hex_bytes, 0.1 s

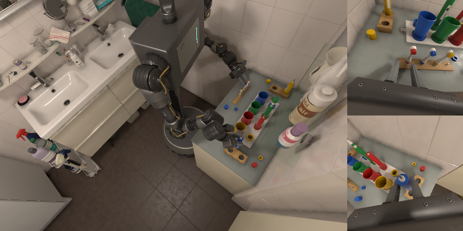R 201 899 302, 67 75 1, 1 0 -100, 27. L 345 1058 783, 51 62 -59, -76 0 -65, 29. Base. Camera 1093, -14 88 46, 99 16 0

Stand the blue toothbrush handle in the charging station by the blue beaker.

81179A7B87DB801832CF4828803862800800800BBD800800800
